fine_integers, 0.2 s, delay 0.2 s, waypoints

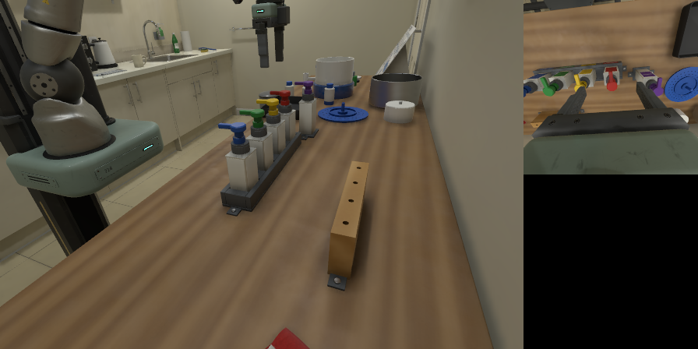R 470 284 244, 1 0 -100, 3 100 0, 93. Base. Camera 730 -422 330, -35 80 -49, 93 37 -7
47049,28354,24444,424,31354,54,9330,0,0,0

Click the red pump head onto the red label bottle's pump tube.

45916,28329,25344,436,31319,170,11000,3,46,1
